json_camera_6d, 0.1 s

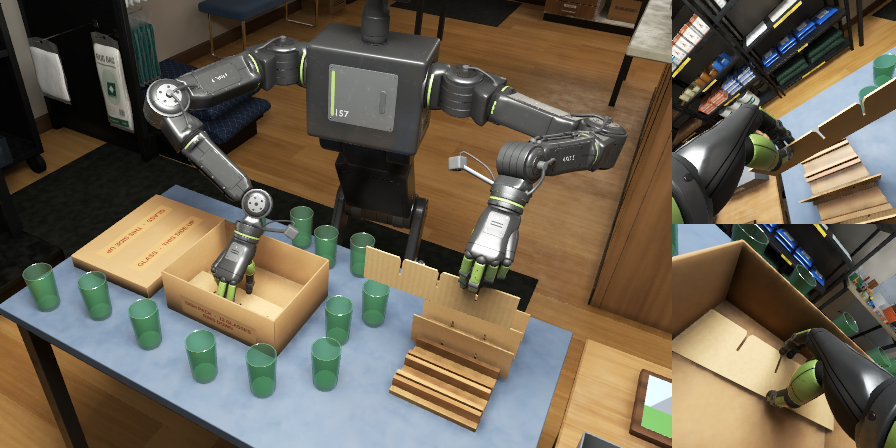R -219 169 1351, -5 81 58, -48 49 -73, 61, tips 15 8 125, 23 83 126, 6 85 125, -10 41 58, -22 41 53. L 235 101 1044, -9 81 59, 43 -50 75, 0, tips 15 -39 124, 24 -53 126, 5 -52 125, -10 -43 56, -22 -42 51. Base. Camera 981, 3 -80 -60
{"right": {"position": [-0.219, 0.169, 1.351], "rotation": [0.877, 0.314, -0.365, -0.479, 0.491, -0.728], "gripper": 0.061, "thumb": [0.015, 0.008, 0.125], "index": [0.023, 0.083, 0.126], "middle": [0.006, 0.085, 0.125], "ring": [-0.010, 0.041, 0.058], "little": [-0.022, 0.041, 0.053]}, "left": {"position": [0.235, 0.101, 1.044], "rotation": [-0.897, -0.318, 0.308, 0.435, -0.498, 0.750], "gripper": 0.000, "thumb": [0.015, -0.039, 0.124], "index": [0.024, -0.053, 0.126], "middle": [0.005, -0.052, 0.125], "ring": [-0.010, -0.043, 0.056], "little": [-0.022, -0.042, 0.051]}, "base": [0.000, 0.000, 0.000]}

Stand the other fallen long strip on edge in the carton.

{"right": {"position": [-0.219, 0.167, 1.349], "rotation": [0.872, 0.318, -0.371, -0.486, 0.489, -0.724], "gripper": 0.058, "thumb": [0.015, 0.010, 0.125], "index": [0.024, 0.084, 0.126], "middle": [0.006, 0.083, 0.126], "ring": [-0.010, 0.041, 0.059], "little": [-0.021, 0.041, 0.053]}, "left": {"position": [0.235, 0.101, 1.044], "rotation": [-0.897, -0.318, 0.308, 0.435, -0.498, 0.750], "gripper": 0.000, "thumb": [0.017, -0.051, 0.120], "index": [0.022, -0.046, 0.123], "middle": [0.006, -0.047, 0.123], "ring": [-0.010, -0.043, 0.056], "little": [-0.021, -0.042, 0.051]}, "base": [0.000, 0.000, 0.000]}
